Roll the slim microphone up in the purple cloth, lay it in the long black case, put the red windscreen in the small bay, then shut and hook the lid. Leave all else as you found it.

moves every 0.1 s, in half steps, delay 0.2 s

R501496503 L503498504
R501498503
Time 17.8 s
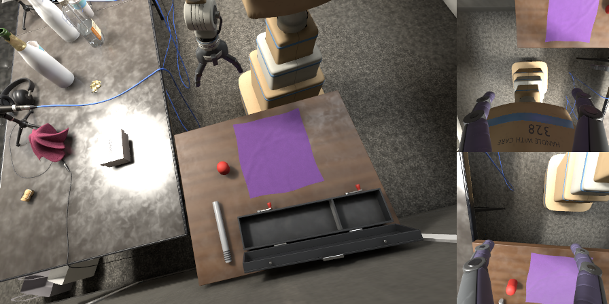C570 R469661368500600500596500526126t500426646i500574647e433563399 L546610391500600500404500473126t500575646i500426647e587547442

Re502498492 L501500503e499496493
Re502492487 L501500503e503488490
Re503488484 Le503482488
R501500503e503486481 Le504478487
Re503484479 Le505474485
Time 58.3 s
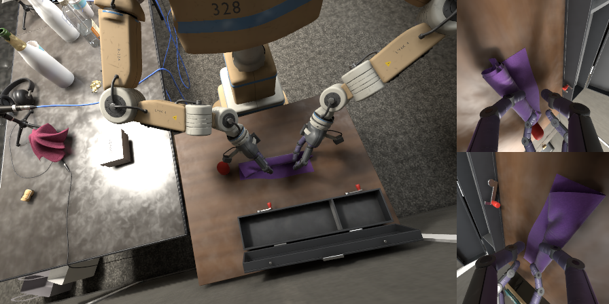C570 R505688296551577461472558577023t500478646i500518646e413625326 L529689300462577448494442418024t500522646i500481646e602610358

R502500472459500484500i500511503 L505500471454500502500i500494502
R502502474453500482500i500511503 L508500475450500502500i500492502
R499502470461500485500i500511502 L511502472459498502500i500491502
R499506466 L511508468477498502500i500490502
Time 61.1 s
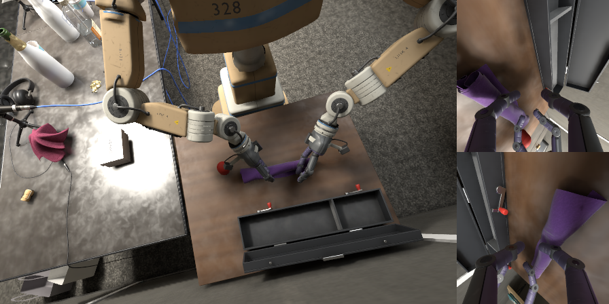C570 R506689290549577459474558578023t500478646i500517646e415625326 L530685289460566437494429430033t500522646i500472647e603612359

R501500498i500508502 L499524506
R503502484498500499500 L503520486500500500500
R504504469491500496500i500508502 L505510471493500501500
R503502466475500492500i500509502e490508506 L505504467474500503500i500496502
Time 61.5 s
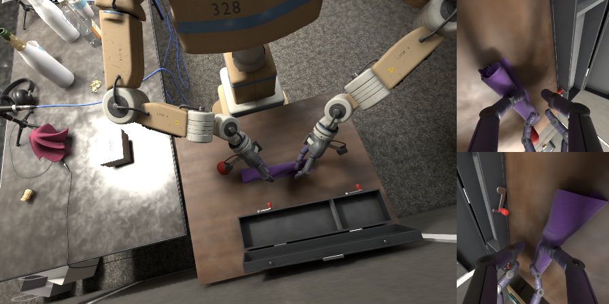C570 R506689290550577459474558578023t500478646i500518646e415625326 L529689292460577450492442419024t500522646i500482645e599608356

R501502470460500487500e480520515 L503500470456500503500i500494502
R501504471452500483500i500510502 L506500474452500503500i500492503
R498504472456500485500i500512502 L507502472455500505500i500490503
R498506468473500491500i500513503 L509506469472498502500i500488503
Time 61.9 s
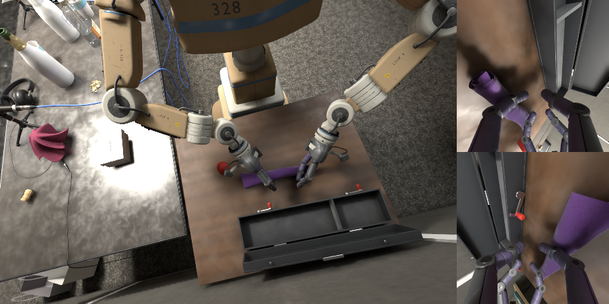C570 R507688282555564445479574564022t500478646i500517646e413626327 L530689285459564435493426433020t500522646i500485645e599613357

R501506467i500514503 L507506468487498500500i500488502
R500496478 L503494479i500487502
R498480495i500512501 L502480496i500488501
R496466507i500508500 L500466509497500501500
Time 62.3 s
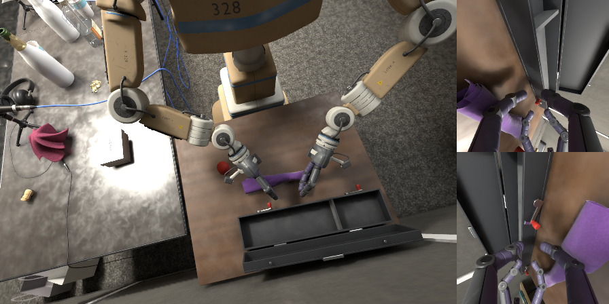C570 R508687275558552437483583553026t500478646i500521648e414629329 L531688277458552426494417445024t500522646i500481647e598619359

R497460514i500500499 L499460515i500498500
R498472513i500493498 L498472513i500505499
Ri500491498 Li500507499
R499496502498500499500
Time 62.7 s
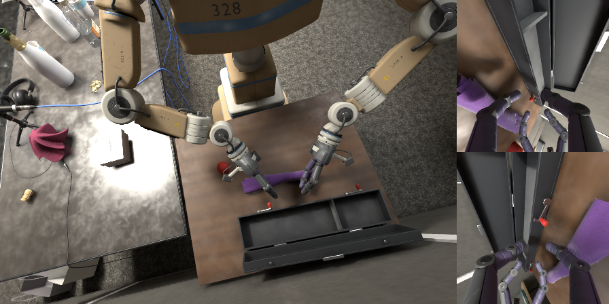C570 R507681276558551436483584552034t500478646i500529648e411627328 L531682279458552425494416446033t500522646i500472648e601616360

hold
R501498503
R499494506502500501500i500499500 L500492504
R489478519509502500500 L500478513
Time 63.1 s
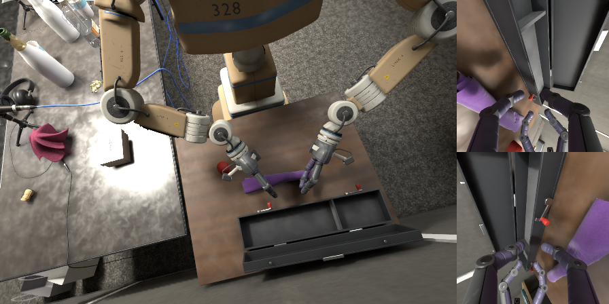C570 R507681276558551436483584552027t500478646i500522646e411627328 L531682279458551425494416446027t500522646i500478647e601616360

R475468532518506500500t500492500i500508500 L503464526502502496500t500507500i500494500e520472501
R459484547534510499500t500490500i500510500 L512468544504504491500t500519500i500482500e529462505
R444504555547514499500 L523482558509506486500t500525500i500475500
R439512557554516499500 L528488565510508485500
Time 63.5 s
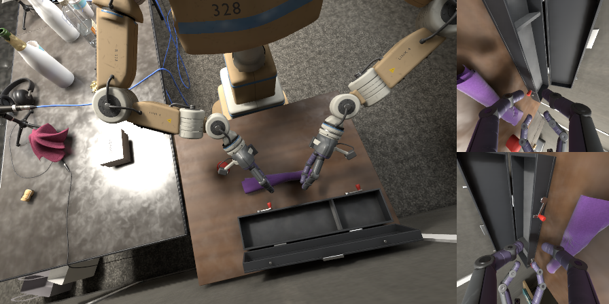C570 R503677281556557440485578561034t500474646i500525646e407625327 L532677283458553426492417445034t500526646i500475647e604613360

R437514556555516500500 L530492566511508483500
R435514555555516500500 L530492566511508483500i500495499
R434514557558516499500 L529490568511510483500
R434516557557516501500e471472499 L527490567512510484500
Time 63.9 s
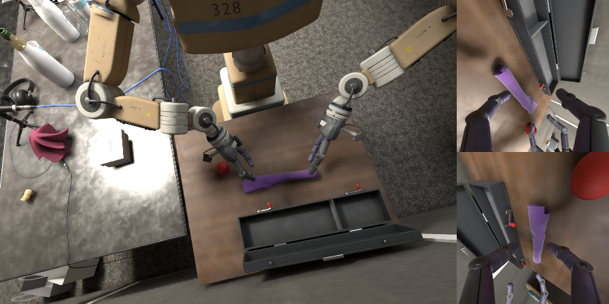C570 R490680294551576460495549587046t500468646i500531646e399621329 L538675297462563432479423440078t500548646i500454647e612605364

R441514552553514501500 L527492560512508484500
R465506530531508500500 L516496535507504490500
R488500512
R498500504504500502500 L501498503
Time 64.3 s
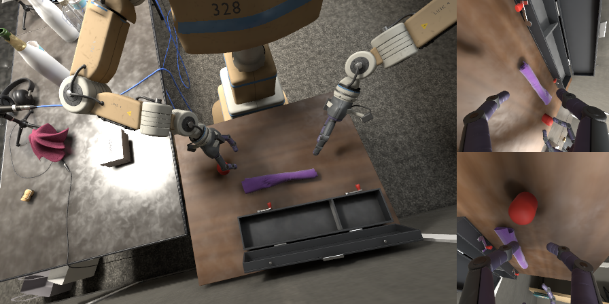C570 R478684305549586485505514599046t500468646i500531646e392616330 L544673310465572439467430436080t500548646i500452647e618598368

hold
hold
hold
hold
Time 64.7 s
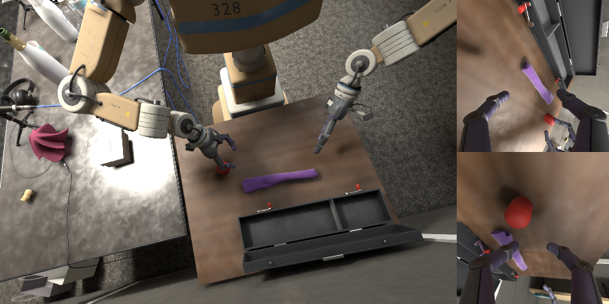C570 R477684306548587488506511599046t500468646i500531646e392616330 L545673310466572440467431436080t500548646i500452647e618597369

B503503504
B512512515
B522523528
B529531537
L509502500 B530533540
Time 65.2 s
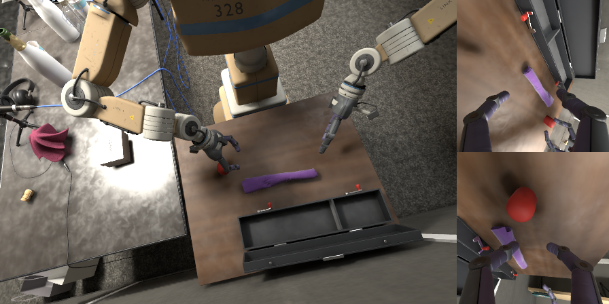C570 R483684303549586489503511599046t500468646i500531646e396616326 L550673310468572439468431435080t500548646i500452647e622597369

B528531537
B522523528
B512512515
hold
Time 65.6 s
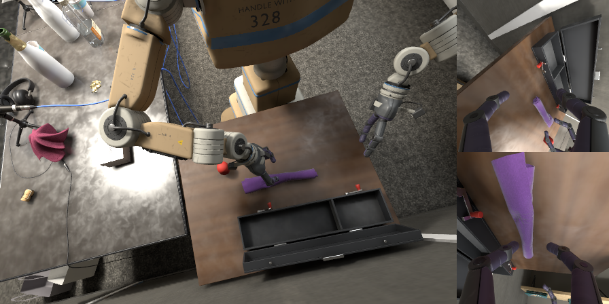C570 R513684293549587495491511599046t500468646i500531646e422616306 L579674307474572436477431432080t500548646i500452647e641598375

hold
hold
hold
hold
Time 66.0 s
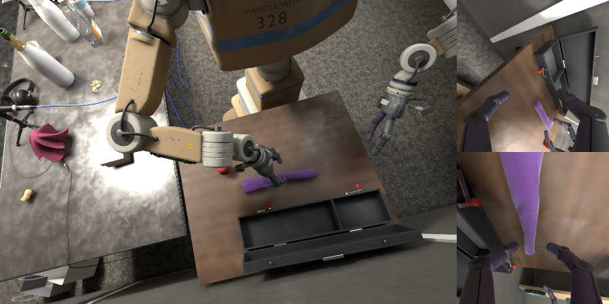C570 R515684292550587495490511599046t500468646i500531646e427616302 L581673307476572435477431432080t500548646i500452646e645597377

hold
hold
R482502491496500498500
R471508481495498497500
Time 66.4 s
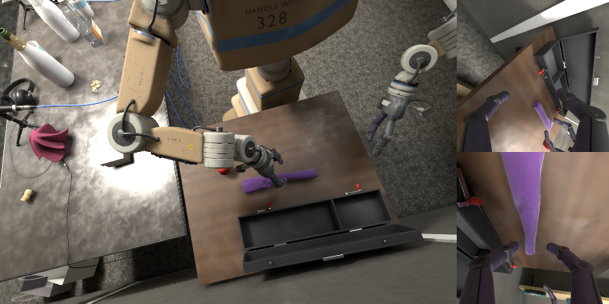C570 R516684292550587495490511599046t500468646i500531646e428616302 L582674307476572435477431431080t500548646i500452646e646597377

R477518484
R490526493498500499500
R497528501498500499500
R499528502
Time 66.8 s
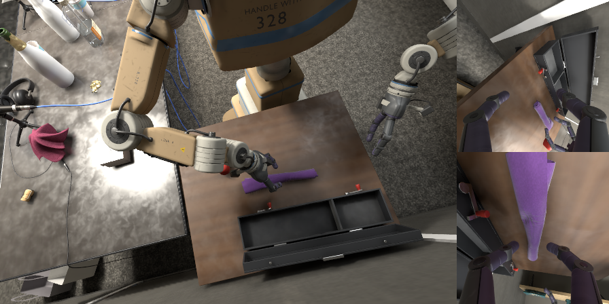C570 R512687289551586494489513599046t500468646i500531646e424616304 L582673307476572435477431431080t500548646i500452646e645597377

R499528502
R499526502
R499516502
hold
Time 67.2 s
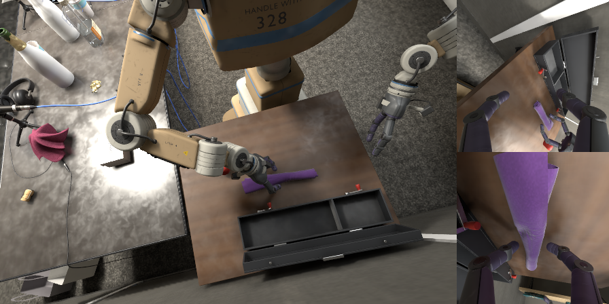C570 R512694289551586494489514598046t500468646i500531646e424620306 L582673307476572435477431431080t500548646i500452646e645597377

Rt500512500i500489501
hold
Rt500512500i500489501
Rt500507500i500489500
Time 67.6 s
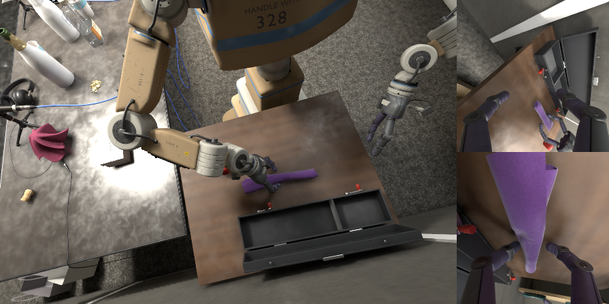C570 R512695289551586494489513598036t500475646i500527646e424621306 L582673307476572435477431431080t500548646i500452647e645597377

Rt500505500i500491500
Rt500506500i500495500
Rt500503499i500498499
Rt500512495i500484494
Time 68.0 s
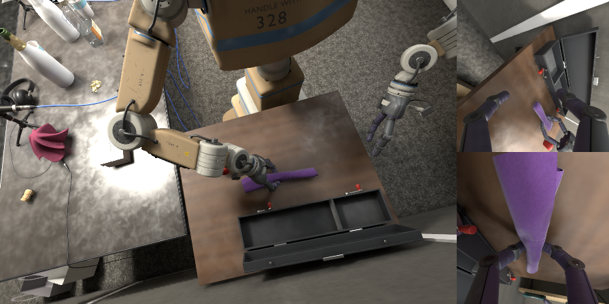C570 R512695289551586494489514598022t500481647i500520647e424621306 L582673307476572435477431431080t500548646i500452646e645598377

Rt500521490i500471487
Rt500526487i500463481
hold
Ri500464482
hold
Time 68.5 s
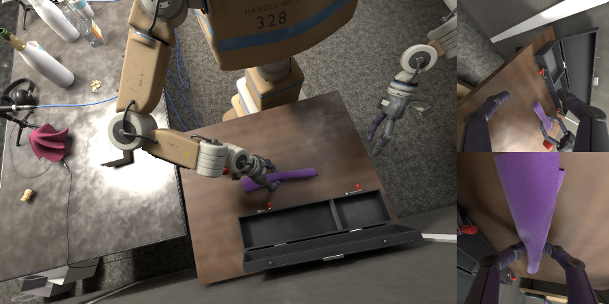C570 R512695288551586493489514598021t500483646i500520646e424621306 L582674307476572435477431431080t500548646i500452646e645597377

hold
R498496504
R498470504
R499440502
R501426494t500523489i500466484
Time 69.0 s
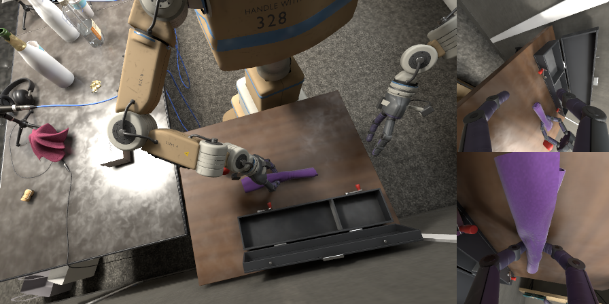C570 R511695289551586494489514598021t500483646i500520646e424621306 L582674307476572435477431431080t500548646i500452646e645597377

R503426486t500519491i500470486
R508446461500498500500t500521490i500467484
R513468437500496500500t500524489i500464482
R515482423500494500500
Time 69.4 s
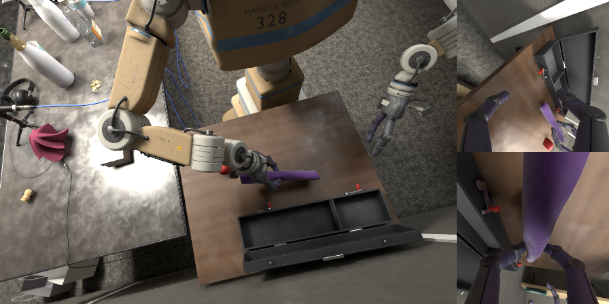C570 R512680286551586493489514598019t500484646i500520647e424614303 L582673307476572435477431431080t500548646i500452646e645597377

R514494420500494500500
R514498420500496500500
R514498420500496500500
R515500418498496499500
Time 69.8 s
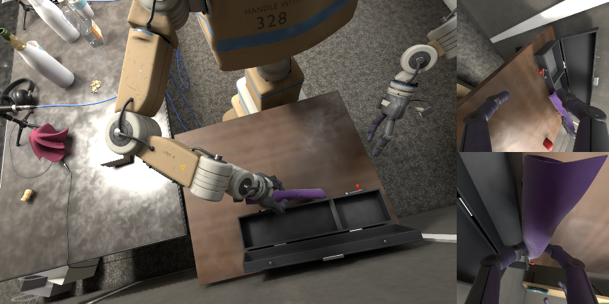C570 R515678269551586496485513598019t500485646i500520647e431610299 L582674307476572435477431431080t500548646i500452646e645597377

R513500424497496501500
R507498454t500523488i500464481
hold
hold
